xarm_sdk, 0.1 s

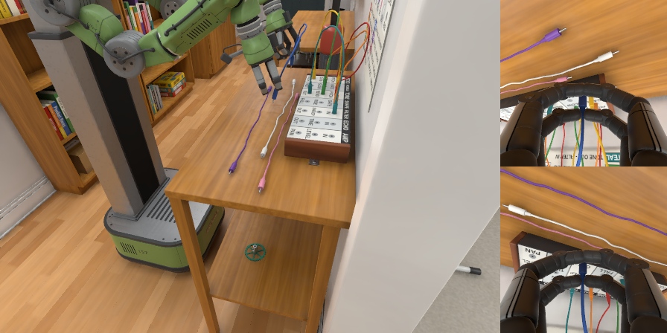R 526 -92 869, 30 8 -95, -39 92 -4, 0, tips 18 -4 131, 18 5 131, -18 7 130, -18 -10 131. L 524 192 866, 41 -18 -89, 38 92 -1, 0, tips 19 5 131, 18 -4 131, -18 -10 130, -18 8 130. Base. Camera 687 -801 1183, -25 75 -61, 96 28 -4
right.set_servo_cartesian([526.1, -91.6, 868.5, -177.5, 17.9, -156.4])
right.set_gripper_position(0)
right.move_thumb(18.1, -4.4, 130.7)
right.move_index(18.4, 4.7, 131.4)
right.move_middle(-18.4, 7.5, 130.0)
right.move_ring(-18.4, -10.5, 130.8)
left.set_servo_cartesian([524.3, 192.2, 865.8, -179.1, 26.5, 158.0])
left.set_gripper_position(0)
left.move_thumb(19.0, 4.5, 130.8)
left.move_index(18.4, -4.5, 131.4)
left.move_middle(-18.4, -10.0, 129.9)
left.move_ring(-18.4, 8.0, 130.1)
base.move(0.0, 0.0, 0.0)

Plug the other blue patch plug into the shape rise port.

right.set_servo_cartesian([538.7, -83.6, 871.1, -177.2, 21.8, -161.8])
right.set_gripper_position(3)
right.move_thumb(17.9, 14.7, 114.7)
right.move_index(18.4, -24.6, 105.3)
right.move_middle(-18.4, -18.4, 107.8)
right.move_ring(-18.4, 17.6, 108.4)
left.set_servo_cartesian([535.8, 179.7, 867.7, -177.3, 33.0, 164.4])
left.move_thumb(18.1, -14.3, 113.9)
left.move_index(18.4, 24.8, 104.3)
left.move_middle(-18.4, 17.0, 107.9)
left.move_ring(-18.4, -18.8, 107.9)
base.move(0.1, -0.1, 0.0)
